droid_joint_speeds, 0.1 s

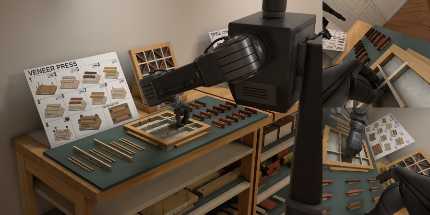R joints -38 62 38 118 83 -62 -24, 379 -414 163, 0 0 -100, 87 50 0, 81, tips 13 -11 103, 20 89 104, 5 90 105, -9 33 56, -18 32 50. L joints 63 -8 -93 56 95 -48 -53, 438 -203 36, 3 -1 -100, 27 96 -1, 4, tips 12 -31 105, 18 -47 105, 3 -47 105, -8 -34 56, -18 -33 50. Torso joints 831. Base. Camera -320 1216 705, 48 -80 -35, -86 -51 0

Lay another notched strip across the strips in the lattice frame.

[0.00, 0.00, 0.00, 0.00, 0.00, 0.00, 0.00, 0.00, 0.000, 0.000, 0.000, 0.000, 0.000, 0.000, 0.000, 0.000, 0.000, 0.000, 0.000, 0.000, 0.000, 0.000, 0.000, 0.09, 0.10, 0.01, 0.20, -0.02, -0.04, 0.14, 0.90, 0.000, 0.014, 0.001, 0.000, -0.014, 0.003, 0.000, -0.013, 0.002, 0.000, 0.000, 0.000, 0.000, 0.000, 0.000, 0.000, 0.000, 0.000, 0.00]
